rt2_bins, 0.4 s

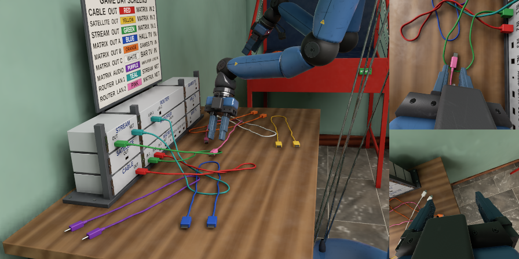R 482 -419 253, 57 -10 -82, -17 -99 0, 94. L 486 155 53, 7 50 -87, 99 -15 0, 27. Base. Camera 168 1279 446, 31 -90 -30, -95 -31 -6

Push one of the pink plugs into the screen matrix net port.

0 128 128 128 128 128 128 0 129 137 117 128 128 126 182 128 128 128
